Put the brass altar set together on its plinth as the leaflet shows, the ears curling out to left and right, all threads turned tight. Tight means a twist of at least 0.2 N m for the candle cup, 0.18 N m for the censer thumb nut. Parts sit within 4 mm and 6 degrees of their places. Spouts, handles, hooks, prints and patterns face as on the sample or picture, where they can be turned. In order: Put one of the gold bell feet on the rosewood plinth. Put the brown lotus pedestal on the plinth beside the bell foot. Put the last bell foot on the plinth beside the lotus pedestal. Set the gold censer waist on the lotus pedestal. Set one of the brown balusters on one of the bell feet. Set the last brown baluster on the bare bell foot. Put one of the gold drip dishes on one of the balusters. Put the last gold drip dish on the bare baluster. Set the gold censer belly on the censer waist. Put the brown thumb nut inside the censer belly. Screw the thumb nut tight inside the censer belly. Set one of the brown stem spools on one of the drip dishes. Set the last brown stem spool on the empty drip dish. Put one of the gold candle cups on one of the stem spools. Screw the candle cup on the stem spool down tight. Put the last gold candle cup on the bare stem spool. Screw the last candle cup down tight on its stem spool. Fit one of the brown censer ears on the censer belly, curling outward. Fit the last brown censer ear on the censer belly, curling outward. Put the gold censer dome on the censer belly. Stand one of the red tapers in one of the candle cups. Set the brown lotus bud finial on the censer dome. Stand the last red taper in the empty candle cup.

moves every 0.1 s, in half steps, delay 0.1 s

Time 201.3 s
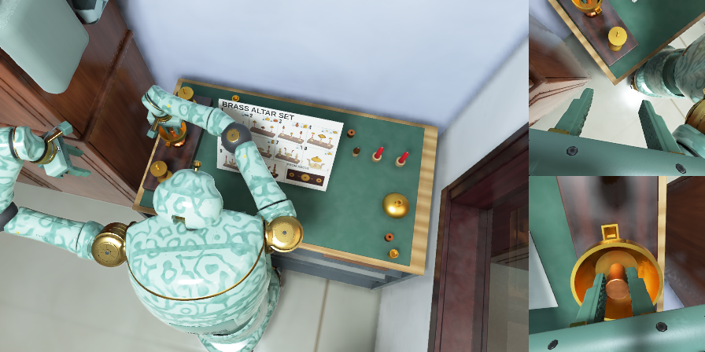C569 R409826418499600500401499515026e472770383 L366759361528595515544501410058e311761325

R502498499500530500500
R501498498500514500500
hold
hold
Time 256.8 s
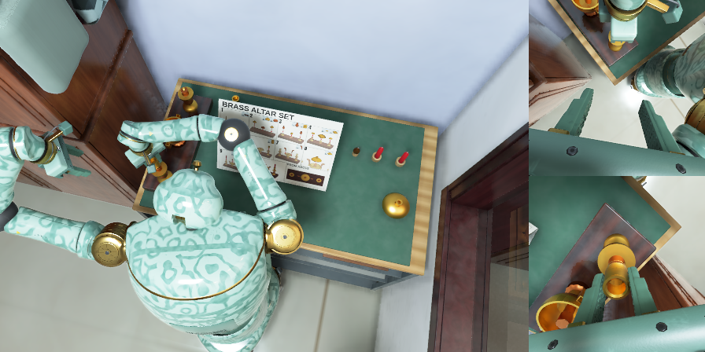C569 R399812381500600500418500443028e472754378 L366759361528595515544501410058e311761325

R499498498500604500500e497514505
R499498498500606500500
R499498498500608500500
R499498498500608500500
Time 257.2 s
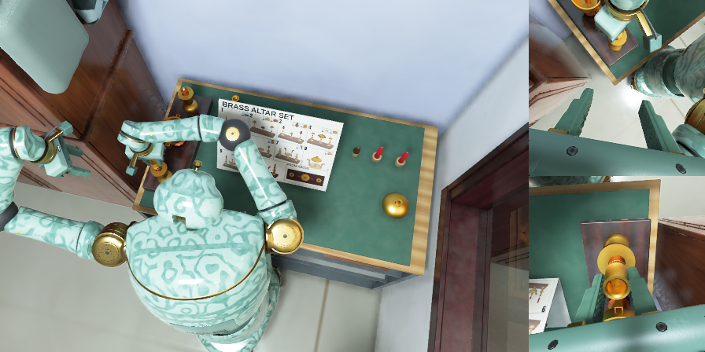C569 R399812381500600500404500526028e472756379 L366759361528595515544501410058e311761325

R499498498500608500500
R498498499500608500500
R498498499500608500500
R498498499500608500500
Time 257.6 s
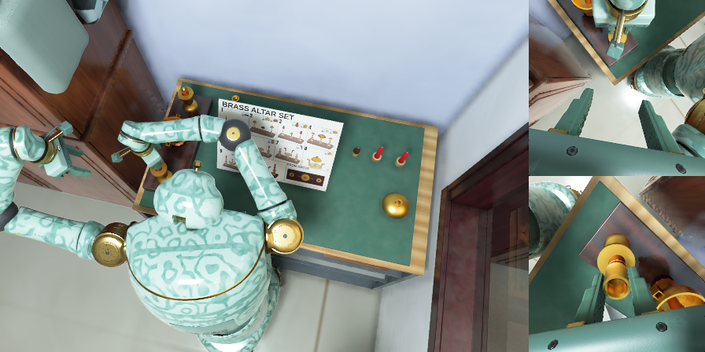C569 R400812381500600500444500583028e472757379 L366759361528595515544501410058e311761325

R498498499500608500500
R496498499500608500500
R496498499500608500500e497516503
R496498501500608500500
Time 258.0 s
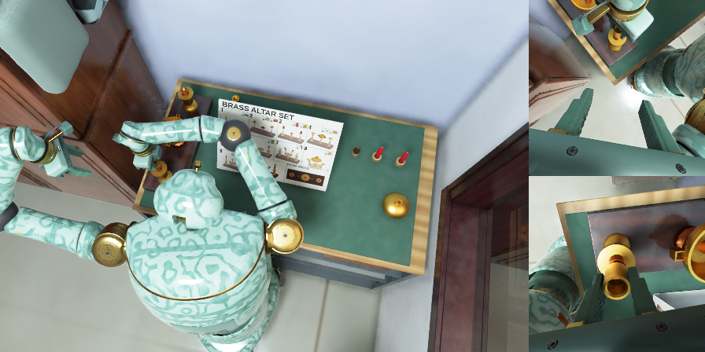C569 R400812381500600500531500595028e472760380 L366759361528595515544501410058e311761325

R496498501500608500500
R496498501501608502500
R496498501501608502500
R497500503500610500500
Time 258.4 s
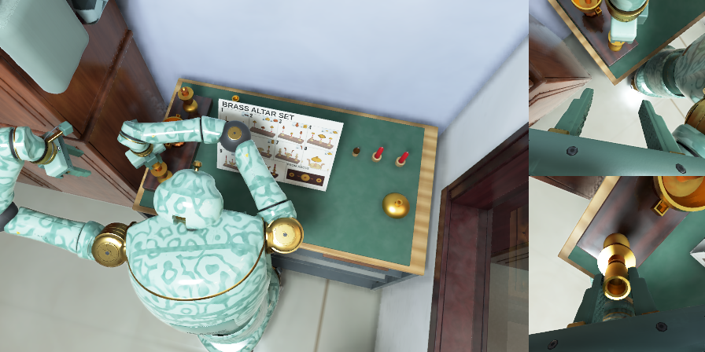C569 R400812381500600500586500552028e472762381 L366759360528595515544501410058e311761325

R497500503500610500500e497520503
R497500503500608500500
R499500502500608500500
R499500502500608500500
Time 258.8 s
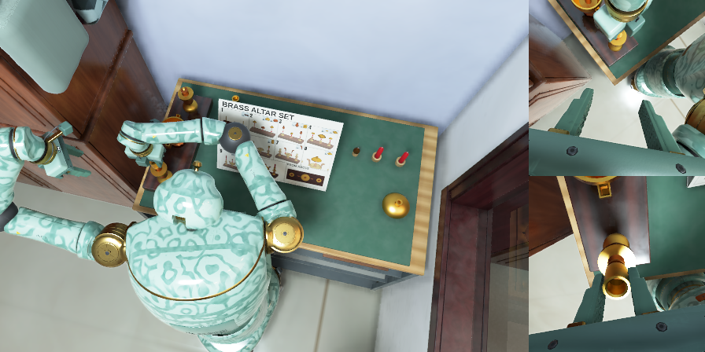C569 R399812381500600499596500473028e471765381 L366759360528595515544501410058e311761325

R499500502500608500500e497522503
R499500502500608500500
R501500502500608500500
R501500502500608500500
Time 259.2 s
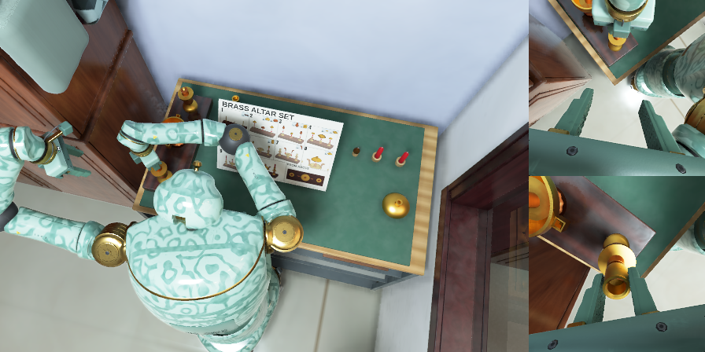C569 R399812381500600499547500412028e471769382 L366759361528595515544501410058e311761325

R501500502500610500500
R500500500500610500500e494526500
R500500500500602500500
R500500500500588500500e491530498
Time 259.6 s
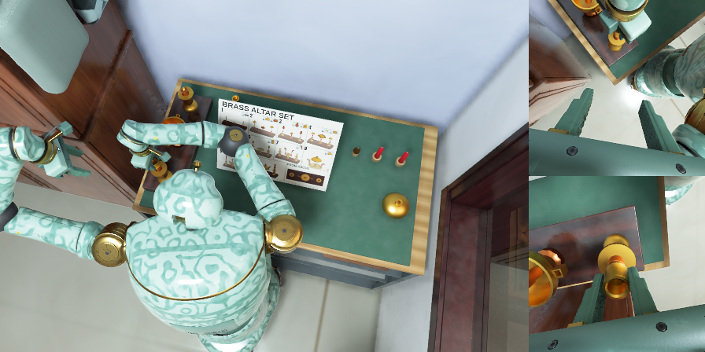C569 R399812381500600500468500405028e470774382 L366759361528595515544501410058e311761325

R500500500500574500500
R499500498500546500500
hold
hold
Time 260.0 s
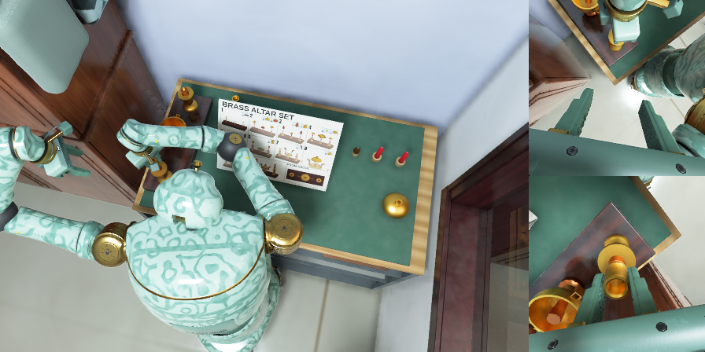C569 R399812381500600500430500429028e468781381 L366759361528595515544501410058e311761325

hold
R499500498500500500512
hold
hold
hold
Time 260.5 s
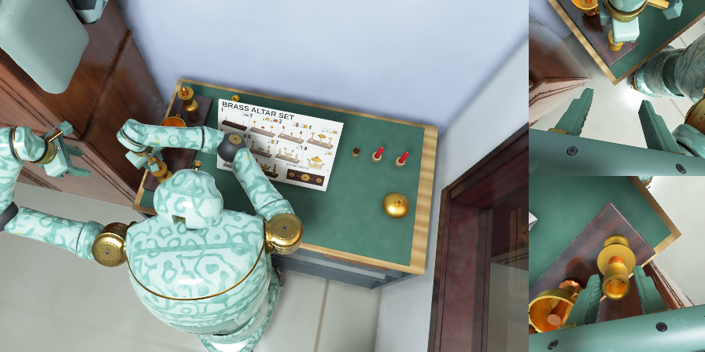C569 R399812381500600500430500429040e467782381 L366759361528595515544501410058e311761325

R502498499500494500500
R502498499500472500500
R500498500500446500500e509470504
R500498500500420500500e514454505
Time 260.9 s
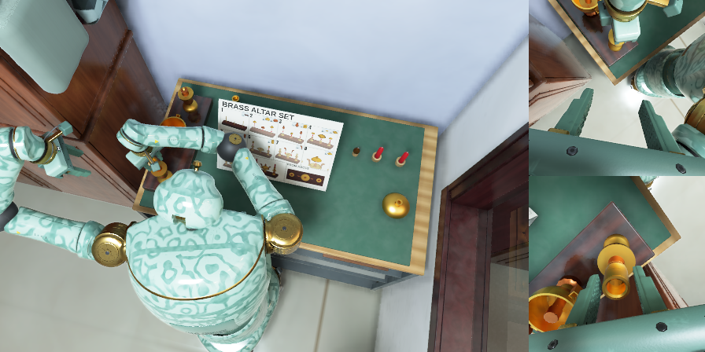C569 R399812381500600500441500419040e468779382 L366759361528595515544501410058e311761325

R502498499500402500500
R502500499500394500500
R499498498500392500500
R499498498500392500500
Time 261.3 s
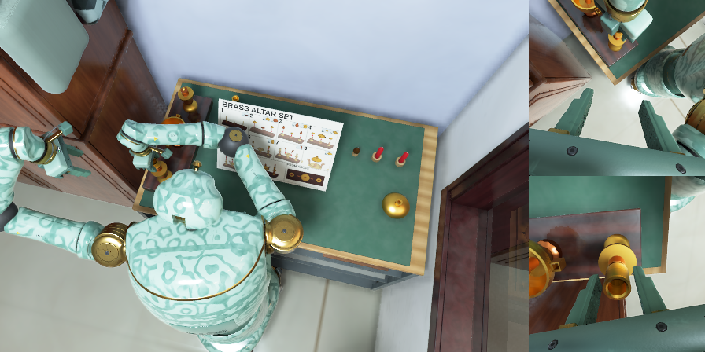C569 R399812381500600500510500401040e470772382 L366759361528595515544501410058e311761325

R502498499500392500500
R502498499500392500500
R500498500500392500500
R499498498500392500500
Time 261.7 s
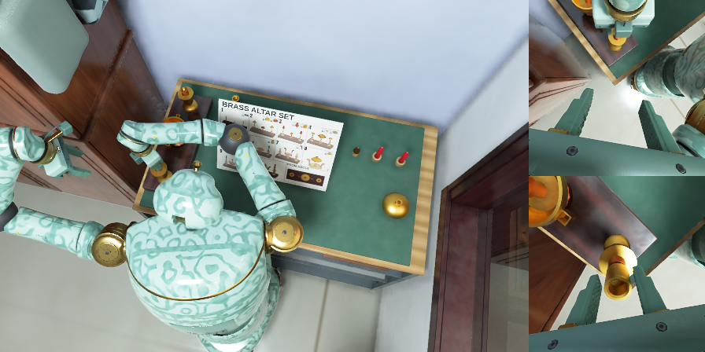C569 R399812381500600500579500439040e471767382 L366759361528595515544501410058e311761325

R501500498500392500500e504488499
R502500499500392500500
R500498500500394500500
R499498498500394500500
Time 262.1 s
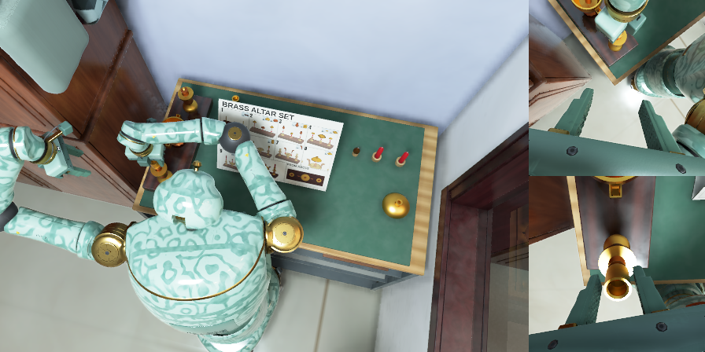C569 R399812381500600500600500506040e471765381 L366759361528595515544501410058e311761325

R499498498500392500500
R502498499498392501500
R502498499498392501500e502494499
R500500500501392502500
